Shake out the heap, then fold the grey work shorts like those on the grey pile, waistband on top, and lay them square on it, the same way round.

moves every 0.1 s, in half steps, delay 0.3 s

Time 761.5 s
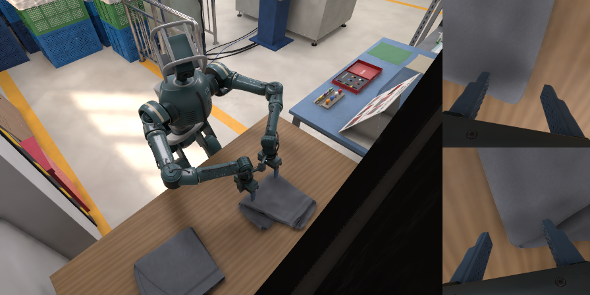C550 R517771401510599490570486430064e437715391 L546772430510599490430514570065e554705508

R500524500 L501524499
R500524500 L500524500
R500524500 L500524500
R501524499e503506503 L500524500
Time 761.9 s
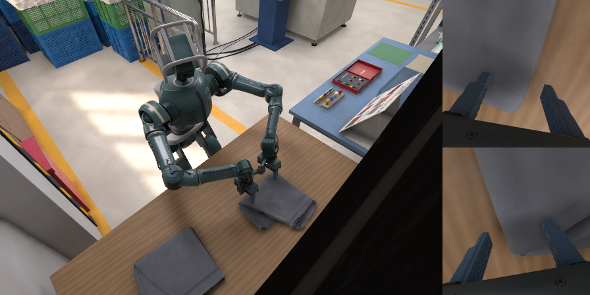C550 R517777400510599490570486430064e437718391 L547777430510599490430514570065e553708507

R501524499e503506503 L500524500
R500522500500500500496e506506503 L500522500500500500495
R501516499 L501514499
R503506497499500499494 L503504497499500499493
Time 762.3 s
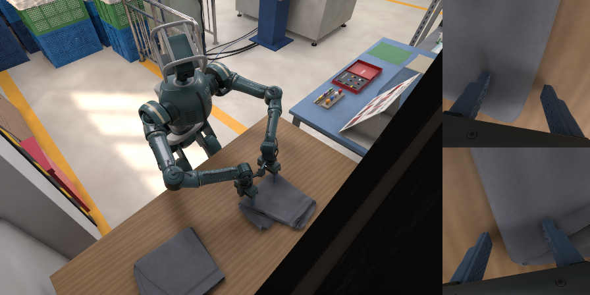C550 R517782400510599491570486430064e437720392 L547782430510599490430514570065e553711507

R503506497 L504502496
R501506499499500499496 L504502496499500499496
R503506497
R501506499497500500495 L503500497499500499496
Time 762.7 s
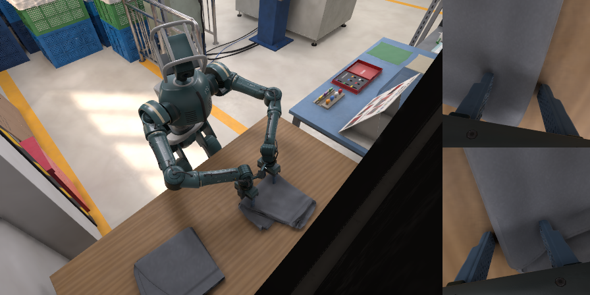C550 R518784400511599490570485430056e438720392 L547785429511599490430515570056e553712506

R503506497 L504500496497500497500
R503506497499500499495 L504500496497500497495
R504506496497500497500 L504500496
R503506497497500497496 L504500496496500498496
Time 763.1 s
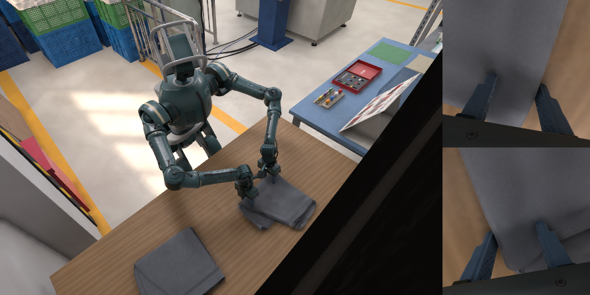C550 R518784399512599489569483430049e438720392 L548785429512599489430516570049e552712506

L504502496
R503506497497500497495 L504502496497500497496
R506506494496500496500 L504502496496500496500
R503506494496500496495 L503500497496500496496
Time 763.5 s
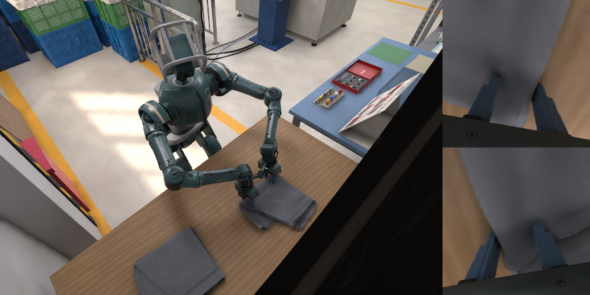C550 R519784399514598486569480430041e437720392 L548785428514598486431519570040e553712507

R504506493496500496500 L504500496496500496500
R503506494494500497495 L504500496496500496495e501492501
R504506493493502496500 L504502496494500494500
R504506493493502493494 L504500496493500493496
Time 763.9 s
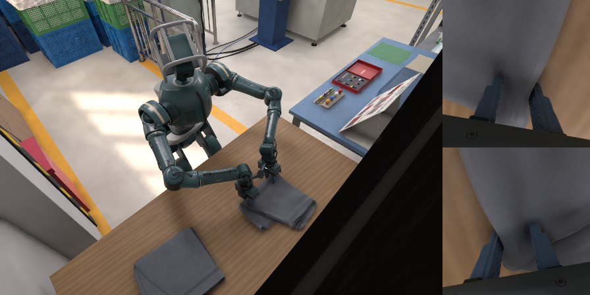C550 R520784398516597484569477431033e437720392 L549785427516597484431523569033e553712507

R506506492492500491500 L506500494493500493500
R504506493492500491495 L506500497492500494495
R504506493489500491500 L506502497490500493500
R504506493489502491494 L504502496490500490496
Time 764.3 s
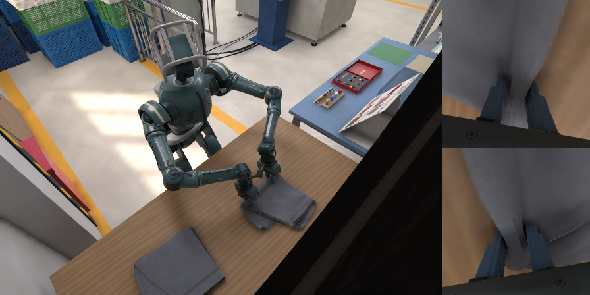C550 R520784397520596480568472432025e436720391 L550785427520596480433529568024e553711508

R504508493488502490500 L504502496490500490500
R504506493489500488491 L504502496489500488492
R503508492489500488500 L506502497490500490500
R503508494489500491500 L503502497492500491500
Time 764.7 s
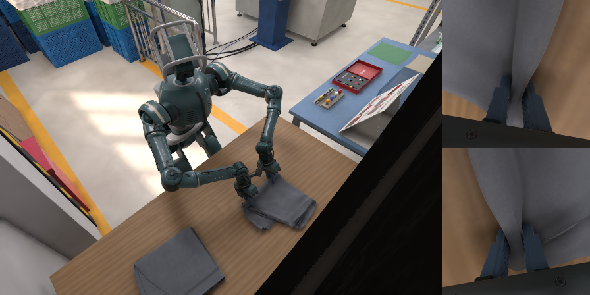C550 R521783397526593474566463434018e435721391 L551785426526593473435537566017e554711509

L501502499494500494500
R502508496499502499500
hold
R502508496500502500490 L503504500500500500495
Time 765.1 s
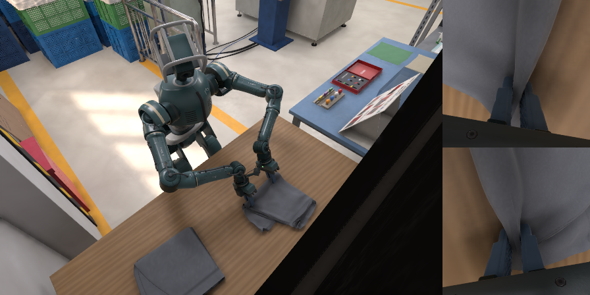C550 R522783396533588467562453438012e433722390 L551784425533588467438547563011e555711511

L503504500500500500495
L501504499501500501495
hold
hold
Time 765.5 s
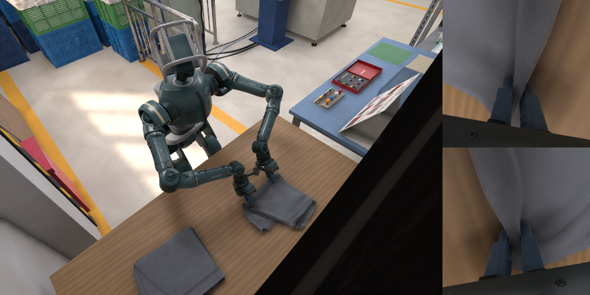C550 R522783397534588466562452438012e433722390 L551784425534587466439549562010e555711511

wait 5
R500500494 L503498500
R500492494 L504488499
R502486493 L503484497
R502484496500500500495 L503482497
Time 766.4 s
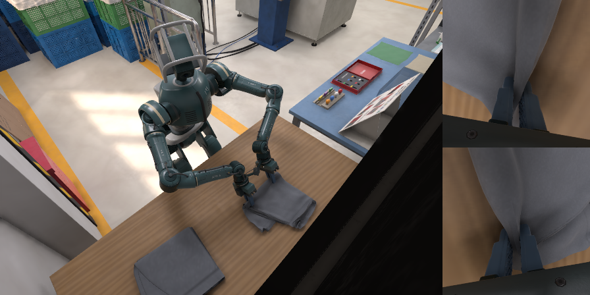C550 R522783396534588466562452438011e433722390 L551784425534588466438548562009e555711511

R502480496 L501480499e501484501
R503478497 L504478499e500480497
R504472496501500501500 L506472497
R506466494503500503500 L506466494501500501500
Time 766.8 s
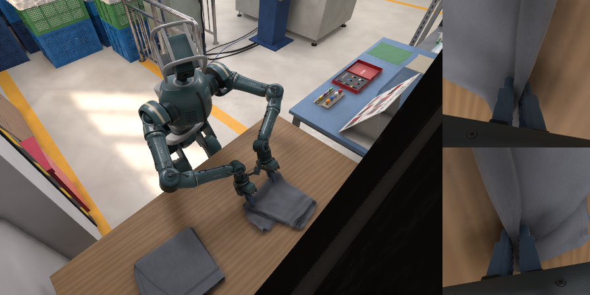C550 R522781396534588466562452438009e433721390 L552781425533588466438548563008e555710511

R506460492e510472499 L506460494503500503500
R507462493503500503500 L506462494
R507462493503500503500 L507462493501500501500
R506462494503500503500 L507462493503500503500
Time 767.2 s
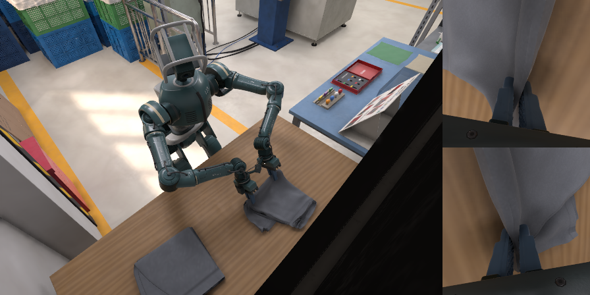C550 R523775395533588467562453437009e433718389 L553775424533588466438547563008e555706511

R506462494 L506460494
R507462493503500503500 L506460494503500500500
R507458493 L509458495503500500500
R509456492501500501500 L509456492503500503500
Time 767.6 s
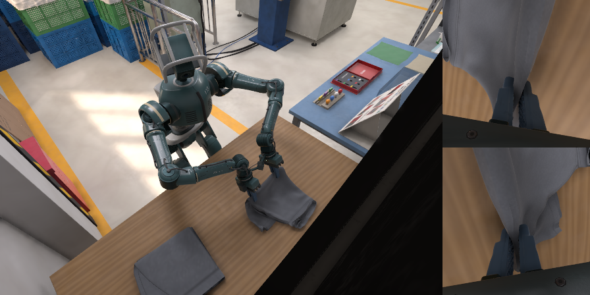C550 R524767394532589468563455437009e434713389 L554767423531589468437545563008e555702511

R507452490501500501500 L509454492
R509454492503500503500 L509454492501500501500
R509454492 L509452492
R509454492501500501500 L509452492501500501500e493474493
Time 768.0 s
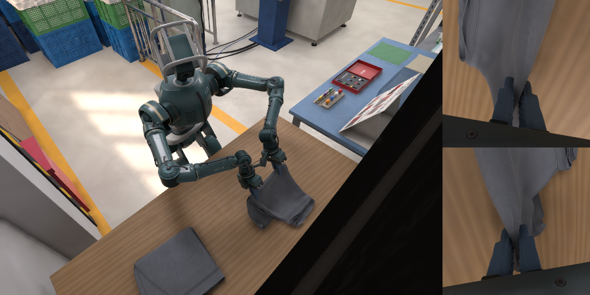C550 R526758392530590469564457436009e436709390 L555758421530590470436543564008e555698510

R507452490503500500500 L510454493
R509452492504500502500 L510452493501500501500
R509454492 L509452492503500503500
R510454490 L509452492
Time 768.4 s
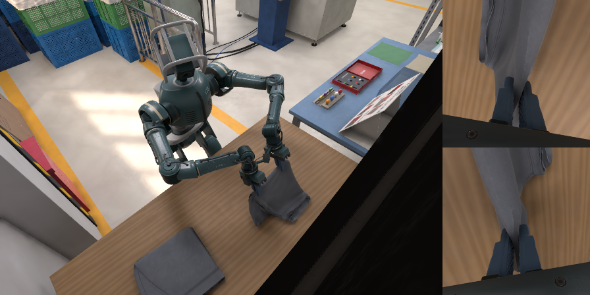C550 R528749391529591471564459436009e438704390 L557750420529591470436541565008e554694509

R506458492501500501500 L507458493503500500500
R506460494 L506462494
R506464494 L506464494
R506464494501500501500e511472509 L506464494500500500500
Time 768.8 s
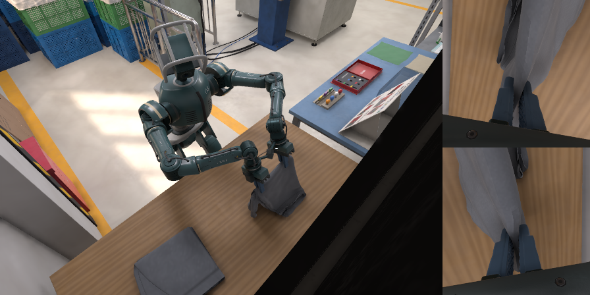C550 R530738389528592472565461435009e440700392 L559738418527592472435539565008e552690508

R506464494e511474509 L506464494501500501500
R506464494 L506464494
R506466494 L506464494
R503466494501502501500 L504466496
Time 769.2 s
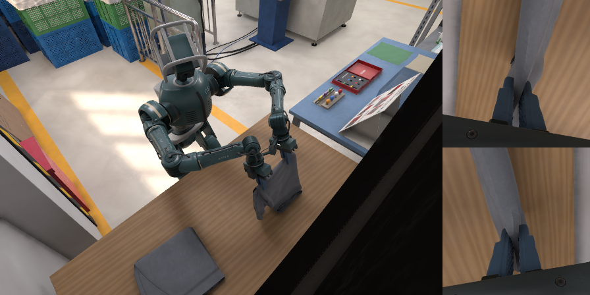C550 R531730387527593473565462434009e442695393 L560731417527592473435538566008e550687506

R503464497 L503466497
R501466499500500500500 L501466499e490480496
R500468500 L500468500e490478496
R499470499 L500468500
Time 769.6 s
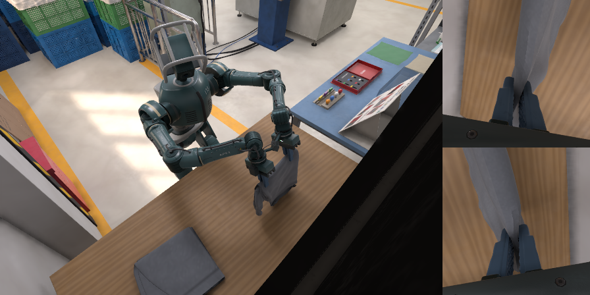C550 R532723386526593474565463434009e444692395 L562723416526593473435537566008e548684504

R500468500 L501468501
R500470500 L501470501
R500480500 L499480501
hold
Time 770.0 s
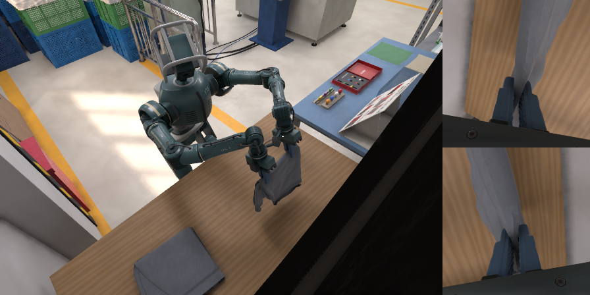C550 R532716386526593474565463434009e445688396 L562716415526593473435538566008e546680503

hold
hold
hold
B500499500
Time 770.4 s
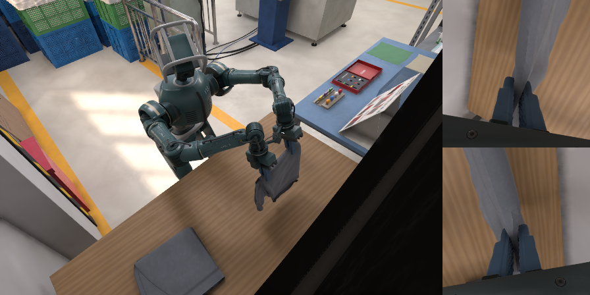C550 R532712386526593474565463434009e446686397 L562712415526593473435538566008e545678503

B500497500
B500495499
B500492498
B500488497
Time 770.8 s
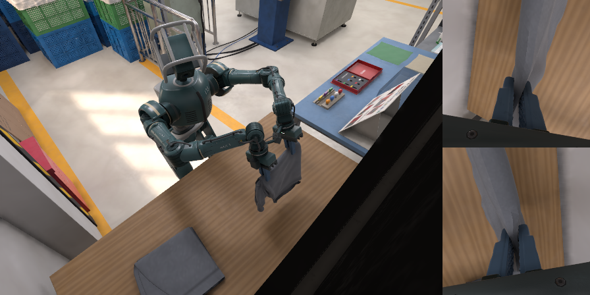C550 R532712386526593474565463434009e446686397 L562712415526593473435538566008e545678503

B501484497
B501482496
B501479495
B500477494
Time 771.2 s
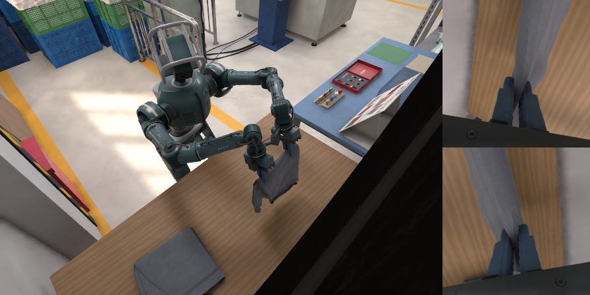C550 R530712384526593474565463434009e443686395 L560712413526593473435538566008e543679500

L500498500 B501474494
B501471494
B501469494
B501467493
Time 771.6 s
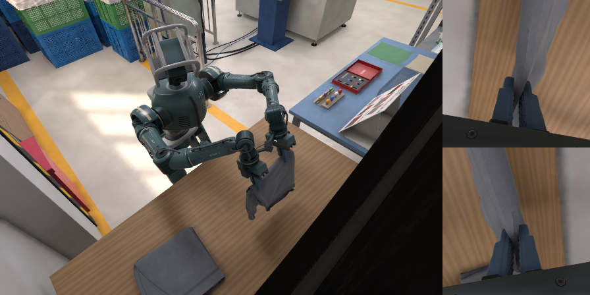C550 R522712375526593473564463433009e436686388 L552712404526593473436538567008e537679492

B501466492
B501464492
B501463492
B501461491
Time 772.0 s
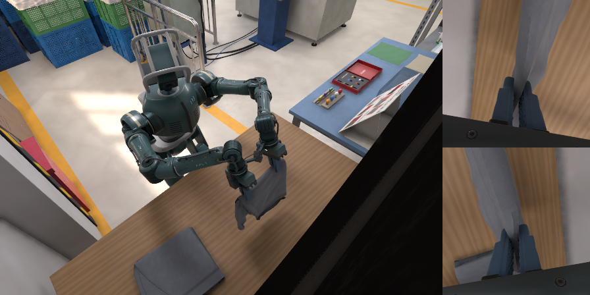C550 R510712364525593473563463432009e425686379 L541712392525593472438538568008e528679480

B501460491
B501460491
B501460491
B501460491
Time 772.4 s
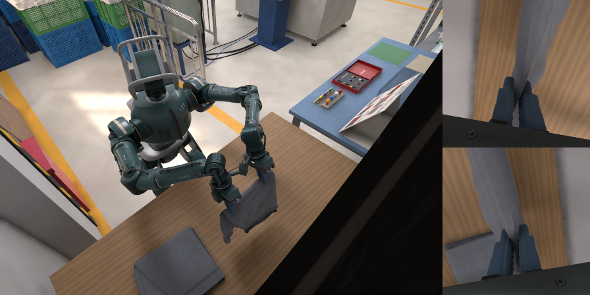C550 R496712350525593472561463430009e411686367 L527712378525593472439538570008e516679466

B501460492
B501461492
B501461491
B501462491
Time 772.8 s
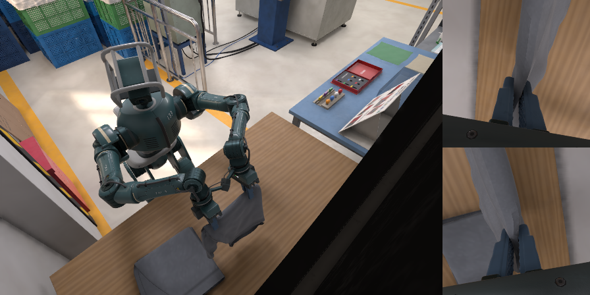C550 R480712336524593471559463428009e395686355 L512712363524593471441538572008e504679451

B501464492
B501465493
B501467493
B501469493
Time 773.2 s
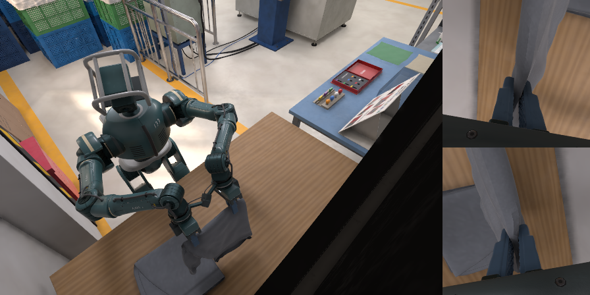C550 R464712323523593471557463427009e380686344 L497712349523593470443538573008e491679438

B501471493
B501473494
B501476495
B501478495
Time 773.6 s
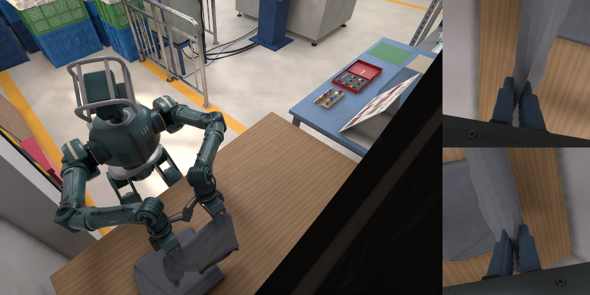C550 R452712313523593470556463426009e367686335 L485712338523593470444538574008e480679426

B500481496
B500484496
B500488497
B501491498
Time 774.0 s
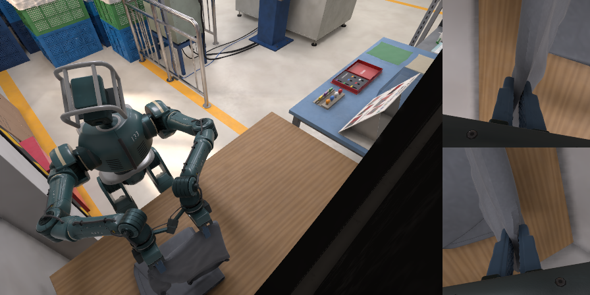C550 R440712303522593470554463425009e357686328 L474712328522593470446538575008e471679417

B500494499
hold
hold
hold
